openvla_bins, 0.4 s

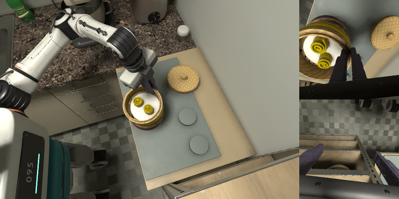R -49 413 425, 3 41 91, -18 -89 41, 128. L 12 -39 664, 31 41 86, 56 -81 18, 11. Camera 754, -3 -41 -91

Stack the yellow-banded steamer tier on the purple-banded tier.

128 128 128 128 128 128 255 130 134 138 128 128 128 1
